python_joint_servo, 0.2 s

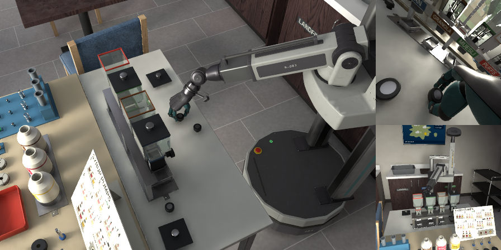R joints 16 68 100 31 -40 -52, 665 -103 29, 0 0 -100, 96 29 0, 33, tips 15 22 122, 24 69 123, 7 70 123, -9 31 78, -18 32 71. Torso joints 689. Base. Camera 777 912 1322, -9 -59 -80, -99 15 -1
arm.servo_j([0.282, 1.181, 0.100, 0.535, -0.695, -0.907])
arm.gripper.move(0.033)
arm.move_thumb(0.015, 0.022, 0.122)
arm.move_index(0.024, 0.069, 0.123)
arm.move_middle(0.007, 0.070, 0.123)
arm.move_ring(-0.009, 0.031, 0.078)
arm.move_little(-0.018, 0.032, 0.071)
torso.move(0.689)
base.move(0.000, 0.000, 0.000)

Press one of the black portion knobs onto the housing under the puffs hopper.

arm.gripper.move(0.014)
arm.move_thumb(0.019, 0.056, 0.108)
arm.move_index(0.022, 0.052, 0.119)
arm.move_middle(0.006, 0.052, 0.116)
arm.move_ring(-0.009, 0.030, 0.074)
arm.move_little(-0.016, 0.031, 0.067)
